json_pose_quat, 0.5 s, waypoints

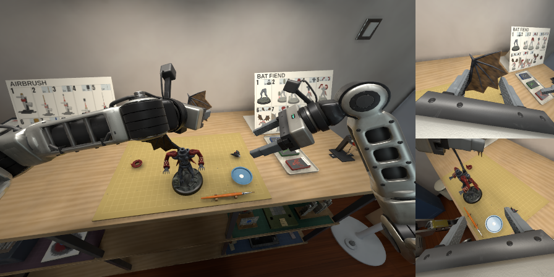R 415 -137 198, 23 67 -71, 94 -33 0, 85. L 497 37 249, 87 -30 -40, -35 -93 -6, 66. Base. Head 0 40. Camera 125 0 454, 76 0 -64, 0 -100 0
{"right": {"position": [0.415, -0.137, 0.198], "rotation": [0.223, -0.753, -0.536, -0.312], "gripper": 0.085}, "left": {"position": [0.497, 0.037, 0.249], "rotation": [0.073, 0.819, -0.167, 0.543], "gripper": 0.066}, "base": [0.000, 0.000, 0.000], "head": [0.001, 0.701]}

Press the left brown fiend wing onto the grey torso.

{"left": {"position": [0.455, 0.013, 0.223], "rotation": [-0.117, 0.744, -0.085, 0.653], "gripper": 0.056}}
